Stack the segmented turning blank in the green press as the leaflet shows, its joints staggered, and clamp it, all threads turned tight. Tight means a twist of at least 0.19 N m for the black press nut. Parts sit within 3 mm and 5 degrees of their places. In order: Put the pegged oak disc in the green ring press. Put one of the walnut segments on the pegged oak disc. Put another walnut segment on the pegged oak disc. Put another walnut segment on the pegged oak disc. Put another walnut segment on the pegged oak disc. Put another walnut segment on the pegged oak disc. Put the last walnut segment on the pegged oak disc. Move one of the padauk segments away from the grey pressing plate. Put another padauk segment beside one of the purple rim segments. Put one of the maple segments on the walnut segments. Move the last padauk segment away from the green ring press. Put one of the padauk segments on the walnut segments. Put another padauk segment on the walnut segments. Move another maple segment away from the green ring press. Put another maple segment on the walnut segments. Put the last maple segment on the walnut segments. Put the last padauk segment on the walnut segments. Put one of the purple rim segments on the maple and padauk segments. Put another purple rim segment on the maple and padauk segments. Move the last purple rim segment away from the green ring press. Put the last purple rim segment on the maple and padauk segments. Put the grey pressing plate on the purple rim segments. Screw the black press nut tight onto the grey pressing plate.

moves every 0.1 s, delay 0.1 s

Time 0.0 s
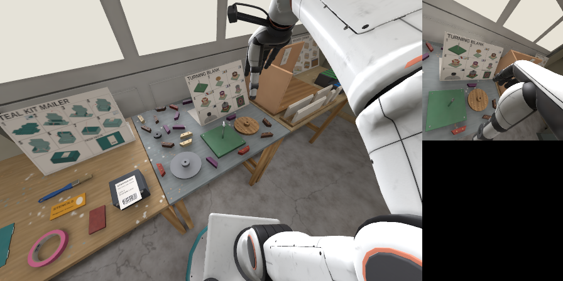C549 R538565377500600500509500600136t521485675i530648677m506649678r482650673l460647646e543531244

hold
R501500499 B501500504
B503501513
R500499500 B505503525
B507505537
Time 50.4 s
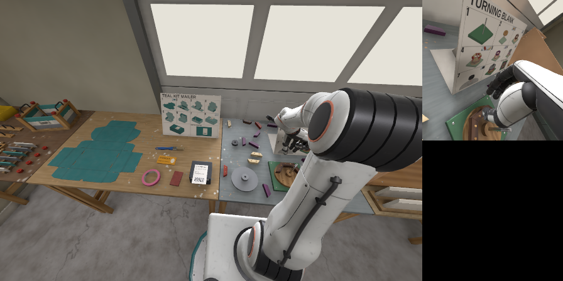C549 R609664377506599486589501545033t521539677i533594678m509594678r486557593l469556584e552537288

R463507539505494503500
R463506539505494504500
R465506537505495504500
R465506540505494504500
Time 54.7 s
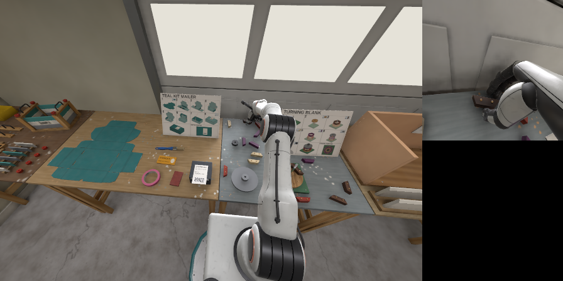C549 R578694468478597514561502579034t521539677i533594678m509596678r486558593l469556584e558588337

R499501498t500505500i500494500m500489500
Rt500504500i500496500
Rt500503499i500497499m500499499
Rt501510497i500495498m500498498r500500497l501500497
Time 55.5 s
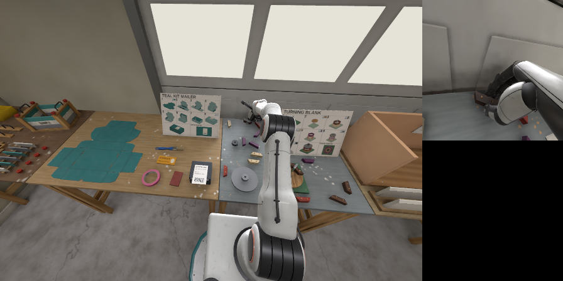C550 R578694467478597514561503579017t521548676i534585678m509587678r486558589l470556580e558585336

R498465471500511500500t501512497m500494498r499501496l501501497
R498467461500514500500t501514496m500493497r499501496l500501497
R498470454500516499500r500501496l500501497
R498473452499517499500r500501496l500501497
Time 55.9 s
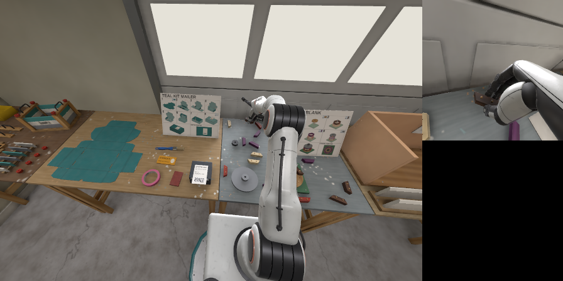C550 R577681454480596519574502567017t521547676i534585678m509586678r486558584l470558576e554565325

R499475450498518500500l500501497
R502477449498517500500r499502498
R507479447498517500500
R511481448498517499500
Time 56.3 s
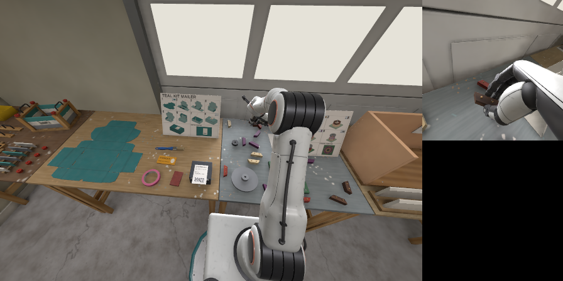C549 R578670433486596524589502545017t521547676i534584678m509586678r486560580l469559573e549550311

R518484450498516499500r500501499
R523486451499515500500
R528490454499513500500
R531492455498512500500
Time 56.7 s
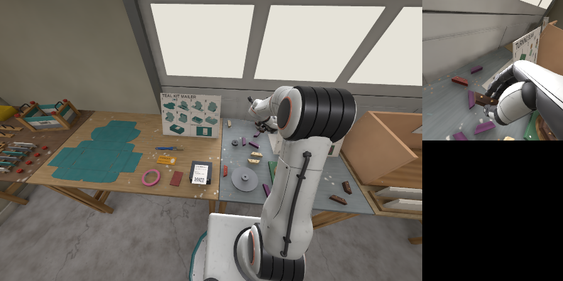C549 R586664412492596527597501524017t521547676i534584678m509586678r486561580l469559572e549541298

R534494456498512500500
R535494456499512500500
R535494456499512500500
R534494455499513499500
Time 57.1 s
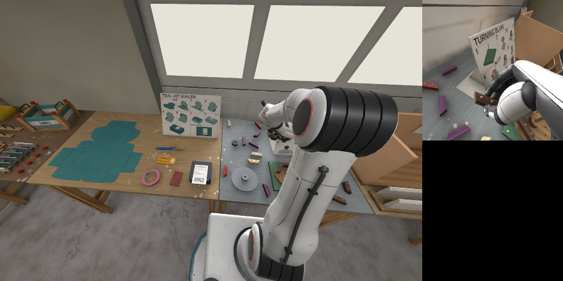C549 R600661394496596527600502506017t521547676i534585678m509586678r486561580l469559572e551537288

R532495455499514499500
R530496455499515499500
R529497452499516499500
R526497452499516499500
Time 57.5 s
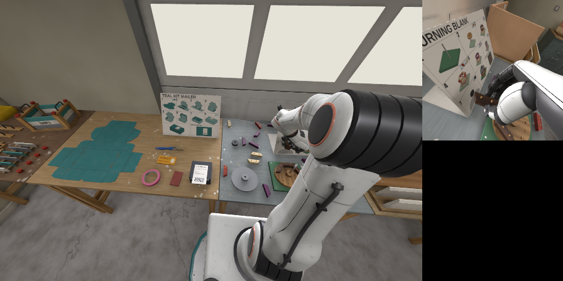C549 R614660375502596527599502486017t521547676i534584678m509586678r486561580l469559572e552534280

R524498451499518499500
R522500450499519499500
R518503454499517500500
R515506460499515500500
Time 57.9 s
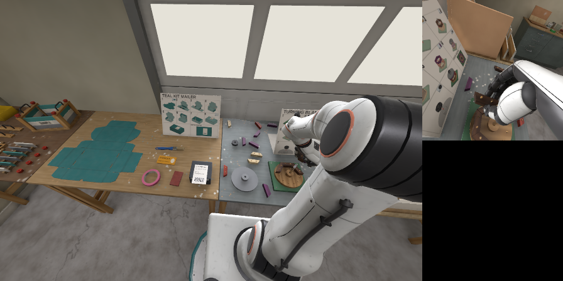C549 R624660354509596526592501461017t521547676i534585678m509586678r486561580l469559572e551532273

R510510467498513499500
R505514475498510499500
R500520482499507499500
R496524487499505499500t502512497i498493498m500495498
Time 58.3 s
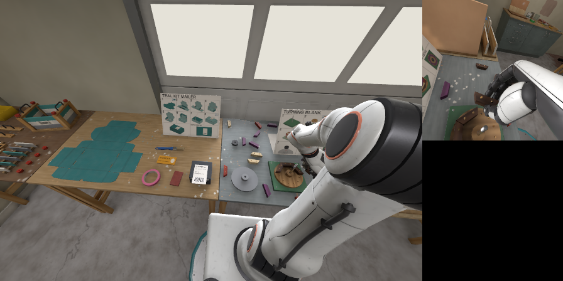C549 R628665341514596523584501446017t521547676i534585678m509586678r486561580l469559572e553533275

R494526491499503500500t502510497m500496498
R495524494500502500500i498494498
R497515496
Rt501512497i499493498
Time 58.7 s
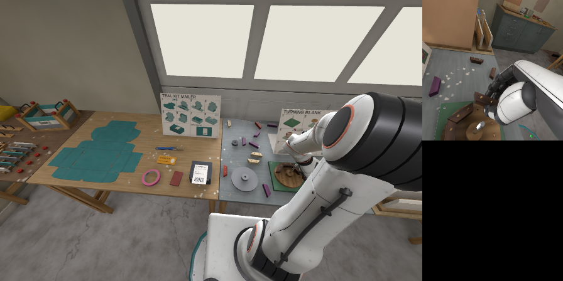C549 R626676337515596522582501443017t522547676i533585678m509586677r486561580l469559572e556535280

R500499500t502514496i499492497m499495498
Rt501510498i499494498m500496499
R499501500499501500500
R496507500500503500500
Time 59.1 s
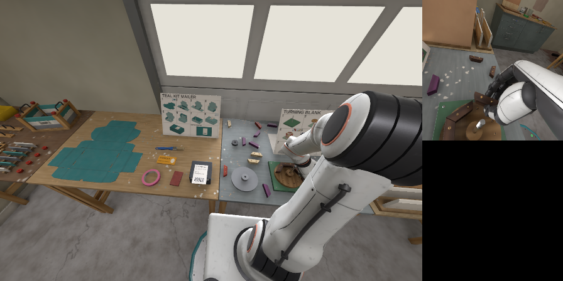C549 R626676338515596522582500442017t522547676i533585678m509586678r486561580l469559572e556535281

R494514501501505499500t501510497
R495515501
R497512501
R498508500
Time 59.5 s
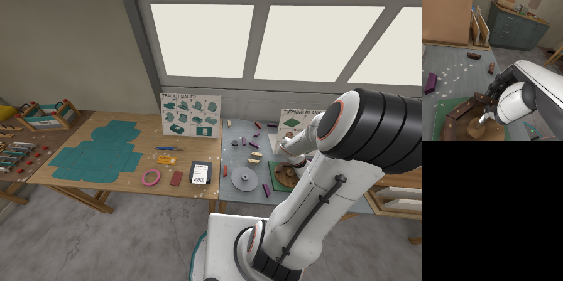C549 R624681338517596522579500439017t522547676i533585678m510586678r486561580l469559572e558537287

R498505501
R499504500
R500504499
R500505499
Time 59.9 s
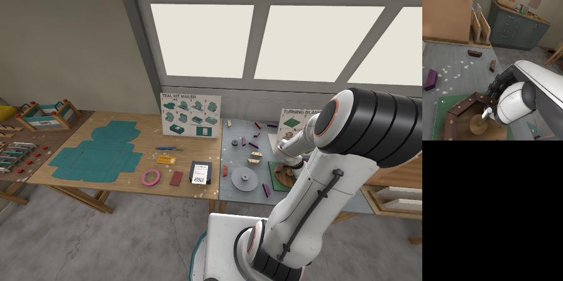C549 R624684338517596522579500439017t521547676i533585678m510586678r486561580l469559572e559538289

R500505499
R500504500
hold
Rt501511497m499496498
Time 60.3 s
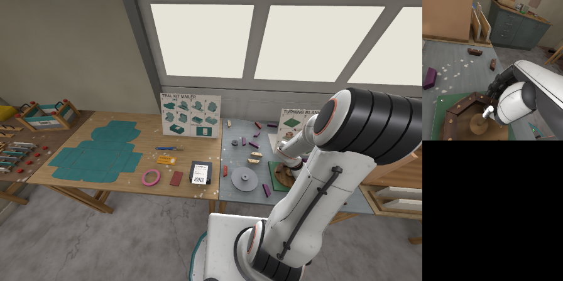C549 R624686338517596522579500439017t521547676i533585678m510586678r486561580l469559572e559539290

Rt502512497i499493498m499495498
Rt501510497i499494498m500496498
Rt500503499i500498499m500499499
R500499499t500499500i500501500m500501500
Rt500499500i500501500m500501500
Rt500498500i500502500m500502500
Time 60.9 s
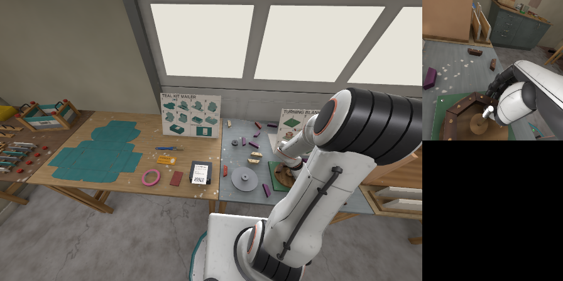C549 R624686338517596522579500439020t521545676i533586678m509588678r486561580l469559572e559538290

R501497499t500498500i500502500m500503500
R501494499t500494500i500507500m500506500r500499502l500499502
R501490499r500496504
R501485498t500497500r500498508l501497507
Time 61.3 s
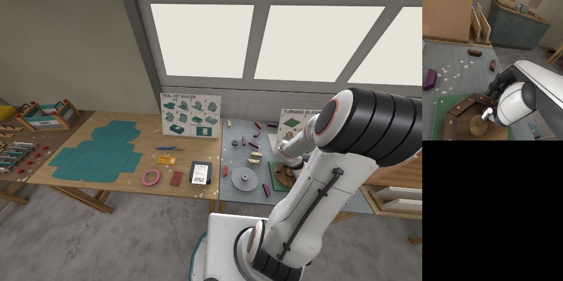C549 R624683338517596522579500439031t521540676i533592678m509593678r486559582l469558574e558538288

R503477498r500499506l501498505
R508472499499499501500r500500504
R525476499496496504500r500500503l500500502
R541488498493494506500r500500503l500500502
